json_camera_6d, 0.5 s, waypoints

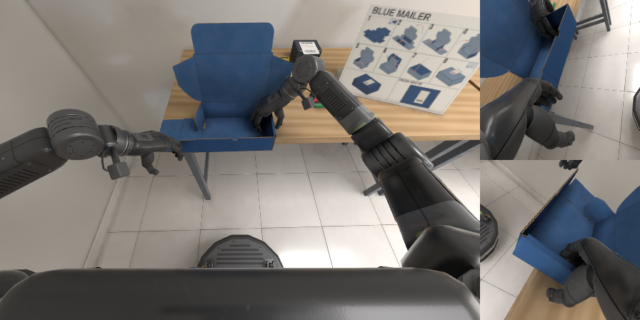R 104 -121 632, 10 52 85, -99 9 7, 50, tips 15 15 125, 21 79 126, 4 80 126, -12 81 122, -27 81 109. L -217 11 512, -3 55 83, -72 57 -40, 63, tips 15 -9 124, 21 -86 125, 4 -87 125, -12 -87 122, -28 -89 109. Base. Head 0 55. Camera 1355, 0 -53 -85
{"right": {"position": [0.104, -0.121, 0.632], "rotation": [0.039, 0.849, -0.527, -0.994, 0.087, 0.067], "gripper": 0.050, "thumb": [0.015, 0.015, 0.125], "index": [0.021, 0.079, 0.126], "middle": [0.004, 0.080, 0.126], "ring": [-0.012, 0.081, 0.122], "little": [-0.027, 0.081, 0.109]}, "left": {"position": [-0.217, 0.011, 0.512], "rotation": [0.694, 0.611, -0.380, -0.719, 0.569, -0.400], "gripper": 0.063, "thumb": [0.015, -0.009, 0.124], "index": [0.021, -0.086, 0.125], "middle": [0.004, -0.087, 0.125], "ring": [-0.012, -0.087, 0.122], "little": [-0.028, -0.089, 0.109]}, "base": [0.000, 0.000, 0.000], "head": [-0.002, 0.959]}

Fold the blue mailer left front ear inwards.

{"right": {"position": [0.099, -0.114, 0.637], "rotation": [0.039, 0.849, -0.527, -0.994, 0.087, 0.066], "gripper": 0.067, "thumb": [0.015, 0.007, 0.125], "index": [0.021, 0.090, 0.125], "middle": [0.004, 0.087, 0.126], "ring": [-0.012, 0.087, 0.122], "little": [-0.027, 0.089, 0.110]}, "left": {"position": [-0.216, 0.013, 0.513], "rotation": [0.694, 0.609, -0.384, -0.719, 0.570, -0.397], "gripper": 0.064, "thumb": [0.015, -0.007, 0.124], "index": [0.021, -0.086, 0.125], "middle": [0.004, -0.087, 0.125], "ring": [-0.012, -0.088, 0.122], "little": [-0.028, -0.090, 0.109]}, "base": [0.000, 0.000, 0.000], "head": [-0.003, 0.958]}
